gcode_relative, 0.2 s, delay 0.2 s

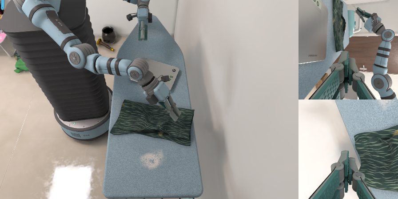R 543 -646 1008, 54 -47 -69, -54 44 -72, 0. L 472 -200 1031, -14 -97 -22, -7 -21 98, 0. Camera 379 -1061 1735, 8 56 -82, 99 -14 1

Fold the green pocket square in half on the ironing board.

T1 G91 G1 X0.2 Y0.4 Z-4.4
T2 G91 G1 X0.2 Y-0.4 Z-4.2
